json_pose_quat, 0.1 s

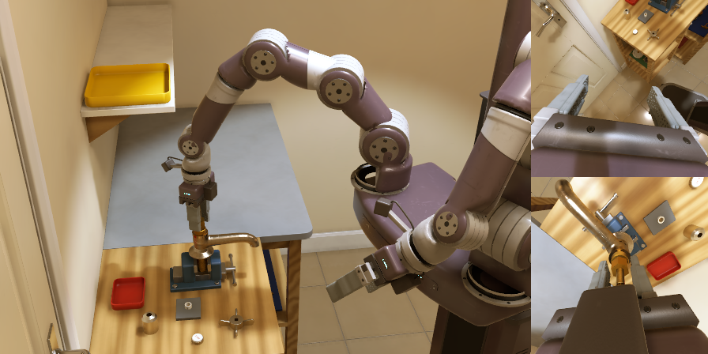R 410 -430 964, 0 0 -100, 74 67 0, 35. L 321 118 1150, 46 -49 -74, -89 -29 -36, 94. Base. Camera 809 804 1871, -36 -77 -52, -91 42 0
{"right": {"position": [0.410, -0.430, 0.964], "rotation": [0.001, 0.406, 0.914, 0.000], "gripper": 0.035}, "left": {"position": [0.321, 0.118, 1.150], "rotation": [0.043, 0.718, -0.596, 0.357], "gripper": 0.094}, "base": [0.000, 0.000, 0.000]}

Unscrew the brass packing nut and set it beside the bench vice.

{"right": {"position": [0.411, -0.429, 0.965], "rotation": [0.000, 0.566, 0.825, 0.000]}}
